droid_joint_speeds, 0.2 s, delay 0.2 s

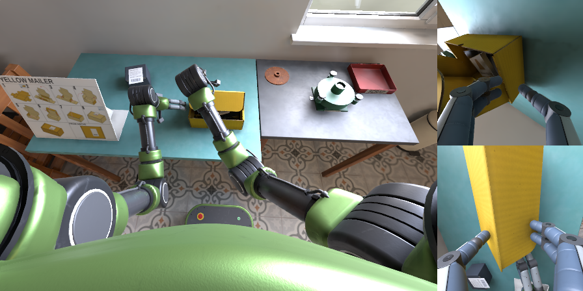R joints -39 29 96 -30 -80 -150, 602 109 975, 22 0 -97, -97 -3 -22, 67, tips 0 -42 145, 12 41 147, -12 42 147. L joints 10 10 109 2 -91 -96, 602 215 892, 40 -61 -69, 26 79 -55, 27, tips 0 22 146, 12 -21 146, -12 -21 146. Torso joints 576. Base. Camera 95 5 1560, 43 2 -90, 5 -100 0

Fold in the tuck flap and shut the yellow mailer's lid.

[0.00, 0.00, -0.01, 0.00, 0.01, 0.00, 0.49, 0.000, 0.000, 0.000, 0.000, 0.007, 0.000, 0.000, 0.000, 0.000, -0.02, -0.02, -0.10, 0.01, 0.11, -0.01, 0.79, 0.000, 0.000, 0.000, 0.000, 0.000, 0.000, 0.000, 0.000, 0.000, 0.000, 0.000, 0.000, 0.00]
